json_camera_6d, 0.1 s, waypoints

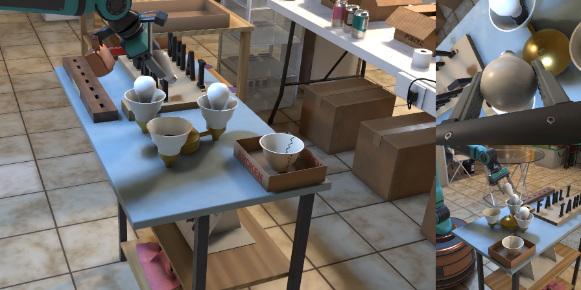R -142 -200 1424, 45 54 71, 8 77 -64, 58. Camera 726, 5 -88 -47
{"arm": {"position": [-0.142, -0.200, 1.424], "rotation": [0.892, -0.337, -0.302, 0.075, 0.768, -0.635], "gripper": 0.058}}

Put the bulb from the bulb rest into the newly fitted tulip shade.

{"arm": {"position": [-0.121, -0.161, 1.367], "rotation": [0.965, -0.262, -0.003, 0.157, 0.589, -0.793], "gripper": 0.054}}
